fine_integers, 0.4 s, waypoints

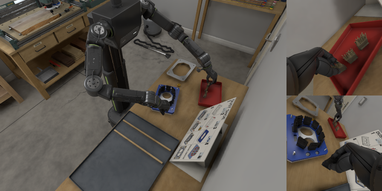R 530 -211 968, -1 -1 -100, 54 84 -2, 5, tips 12 29 105, 20 46 106, 5 48 105, -8 36 47, -18 35 43. L 665 236 898, -1 0 -100, -100 0 1, 9, tips 13 -28 105, 20 -49 107, 5 -50 105, -9 -36 47, -18 -35 42. Base. Camera 831 -752 1873, -40 48 -78, 80 59 -5
52985,-21109,96772,-8889,-30084,252,505,1249,2929,10450,2021,4613,10588,547,4774,10505,-849,3617,4722,-1824,3503,4267,66469,23632,89812,22195,-22130,-74,906,1305,-2791,10533,2041,-4891,10657,523,-5023,10530,-852,-3626,4656,-1810,-3506,4249,0,0,0

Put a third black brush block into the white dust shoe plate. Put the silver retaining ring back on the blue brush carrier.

46570,-14438,97014,-14829,-27342,179,0,1405,3944,10144,1846,3927,10330,518,4442,10370,-864,3598,4705,-1794,3504,4260,66427,23738,93133,22195,-22130,-76,3343,1300,-1624,10434,2023,-6218,10546,524,-6220,10530,-844,-3514,5059,-1825,-3355,4592,70,13,1
